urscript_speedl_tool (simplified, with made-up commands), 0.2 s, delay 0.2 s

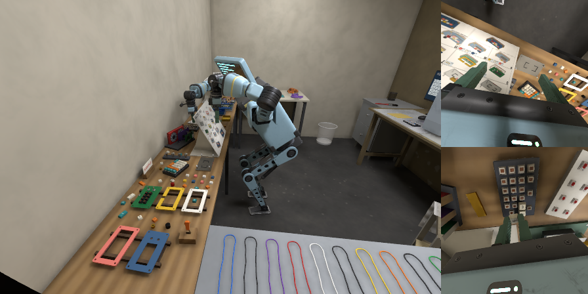R -224 559 1548, 9 100 1, 2 -1 100, 17. L -25 385 1120, 0 100 0, 4 0 -100, 110. Base. Camera 645, 0 46 89, 100 1 0

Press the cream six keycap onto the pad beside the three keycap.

right: speedl(in_tool([0.011, 0.025, 0.008, 0.20, -0.14, 1.57]), a=5)
right: rq_move(255)
left: speedl(in_tool([0.000, 0.000, 0.000, 0.00, 0.00, 0.00]), a=5)
left: rq_move(0)
set_base([0.000, 0.000, 0.00])
